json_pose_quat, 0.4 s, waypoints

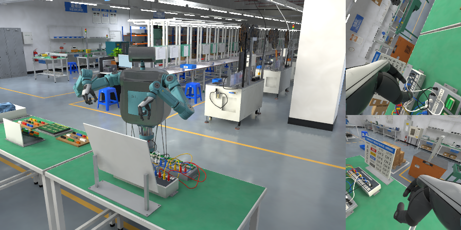R 521 -131 384, -12 45 -88, 99 -1 -14, 10, tips 18 29 107, 17 65 108, 6 44 74. L 449 207 302, 18 23 -96, -85 52 -3, 14, tips 15 -26 124, 15 -68 126, 7 -43 74. Base. Camera 2000 950 832, -90 -32 -28, -34 94 1
{"right": {"position": [0.521, -0.131, 0.384], "rotation": [0.213, -0.703, -0.669, -0.116], "gripper": 0.010, "thumb": [0.018, 0.029, 0.107], "index": [0.017, 0.065, 0.108], "middle": [0.006, 0.044, 0.074]}, "left": {"position": [0.449, 0.207, 0.302], "rotation": [0.135, -0.486, 0.861, 0.060], "gripper": 0.014, "thumb": [0.015, -0.026, 0.124], "index": [0.015, -0.068, 0.126], "middle": [0.007, -0.043, 0.074]}, "base": [0.000, 0.000, 0.000]}

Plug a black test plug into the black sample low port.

{"right": {"gripper": 0.011, "thumb": [0.017, 0.028, 0.106], "index": [0.017, 0.065, 0.107], "middle": [0.006, 0.044, 0.073]}, "left": {"position": [0.450, 0.211, 0.313], "rotation": [0.112, -0.500, 0.857, 0.045], "gripper": 0.015, "middle": [0.007, -0.044, 0.074]}}
